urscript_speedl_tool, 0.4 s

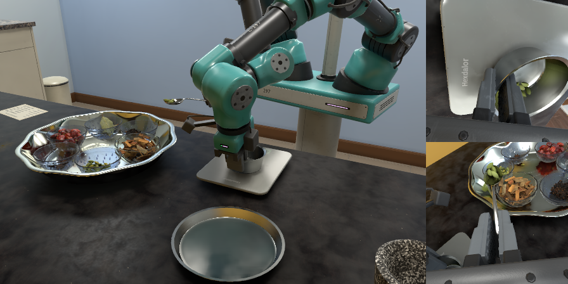R -8 261 843, -87 33 -37, -39 0 92, 8. L 54 369 710, 11 96 26, 45 -29 85, 9. Camera 419, 0 41 91, 100 0 0

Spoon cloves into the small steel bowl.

speedl(in_tool([0.000, 0.000, 0.000, 0.00, 0.00, 0.00]), a=5) # right
rq_move(254) # right
speedl(in_tool([0.000, 0.000, 0.000, 0.00, 0.00, 0.00]), a=5) # left
rq_move(175) # left
